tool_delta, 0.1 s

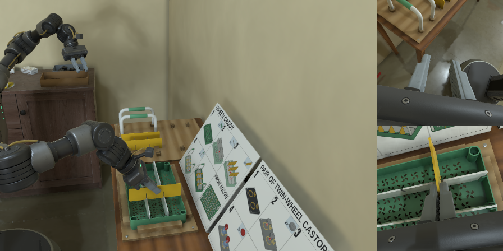R -85 715 989, 62 77 14, 23 0 -97, 2. L -500 544 1716, 45 69 -56, -78 0 -63, 31. Base. Camera 1606, 1 44 90, 100 -3 0

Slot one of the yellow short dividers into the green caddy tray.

R490500510500500500498 L500500500 B500500500
